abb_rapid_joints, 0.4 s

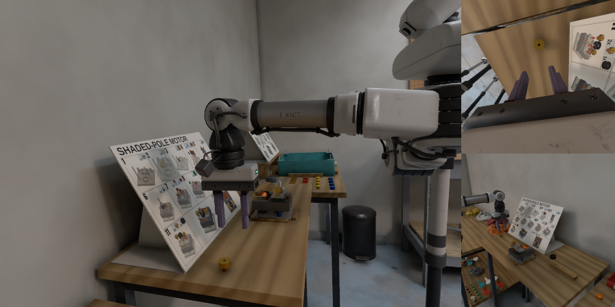R joints -88 107 84 97 72 93 78, 646 307 89, 0 0 -100, 100 2 0, 41. Torso joints 549. Base. Camera 470 806 304, 32 -94 -13, -95 -31 -7
MoveAbsJ [-88.0,107.2,84.1,97.3,72.0,93.5,77.9], vmax, fine, tool0;
g_MoveTo 41.4;
Set_torso [549.4];
Set_base [0.0,0.0,0.0];

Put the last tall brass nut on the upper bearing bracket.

MoveAbsJ [-86.8,105.0,88.9,91.9,75.3,90.6,69.9], vmax, fine, tool0;
Set_base [-0.1,0.0,0.0];
